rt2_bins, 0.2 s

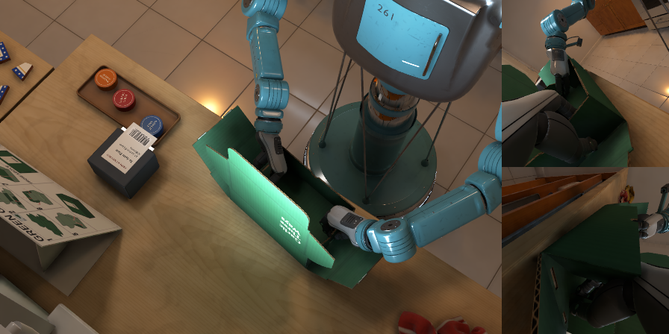R 545 -102 24, 74 -21 -64, 24 97 -5, 0, tips 20 41 124, 26 53 125, 5 51 124. L 528 121 26, 9 -10 -99, 10 99 -9, 0, tips 14 -40 124, 21 -51 125, 5 -52 125. Base. Camera 992 265 1382, -32 -27 -91, -60 80 -2

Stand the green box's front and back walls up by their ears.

0 128 128 128 128 128 128 255 127 128 128 128 125 125 128 129 129 128 127 128 128 128 128 255 127 149 138 129 113 137 128 121 132 128 128 128
